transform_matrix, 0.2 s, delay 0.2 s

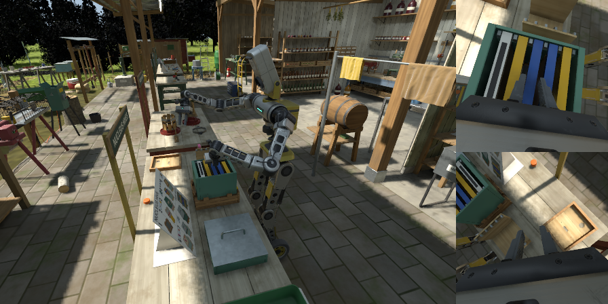R 588 -255 358, 24 43 -87, 86 -51 -1, 32. L 455 146 227, 0 -58 -81, -100 0 0, 26. Base. Camera 657 1280 901, -22 -86 -46, -97 26 -1
right matrix: 0.446 0.863 0.237 0.588 0.750 -0.505 0.427 -0.255 0.488 -0.013 -0.873 0.358; gripper: 0.032
left matrix: -0.002 -1.000 -0.003 0.455 -0.815 0.003 -0.580 0.146 0.580 0.001 -0.815 0.227; gripper: 0.026
base: 0.000 0.000 0.000

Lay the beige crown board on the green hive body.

right matrix: 0.446 0.863 0.237 0.588 0.750 -0.505 0.427 -0.255 0.488 -0.013 -0.873 0.359
left matrix: -0.002 -1.000 -0.004 0.455 -0.814 0.004 -0.580 0.151 0.580 0.002 -0.814 0.312
